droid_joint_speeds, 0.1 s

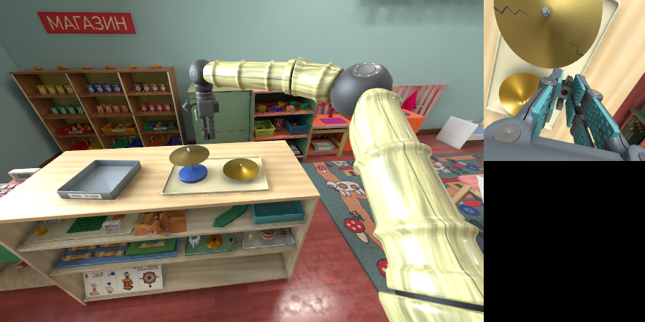R joints 117 13 72 73 -61 -88 -41, 830 78 171, -1 0 -100, 99 11 -1, 17. Torso joints 395. Base. Camera 138 -7 501, 82 -6 -57, -8 -100 0

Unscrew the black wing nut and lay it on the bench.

[-0.18, -0.04, -0.17, -0.33, -0.07, 0.11, 0.71, 1.00, -0.002, 0.000, 0.000, 0.00]
